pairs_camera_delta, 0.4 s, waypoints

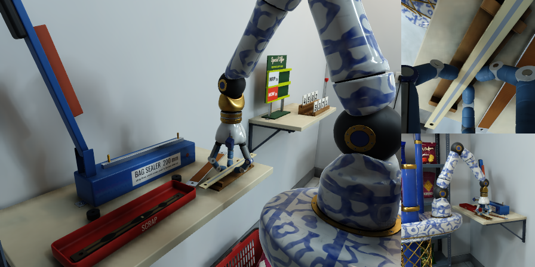R 86 109 779, 1 96 28, -79 -16 59, 24, tips 0 -23 132, 16 10 132, -16 10 132. Base. Camera 1194, -1 -96 -29

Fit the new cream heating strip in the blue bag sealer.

position x=+0 y=-10 z=-3 grip=-15 thumb thumb_x=+0 thumb_y=+3 thumb_z=-1 index index_x=-1 index_y=-2 index_z=-1 middle middle_x=+1 middle_y=-3 middle_z=-1 | base forward=+0 left=+0 turn_left=+0.0
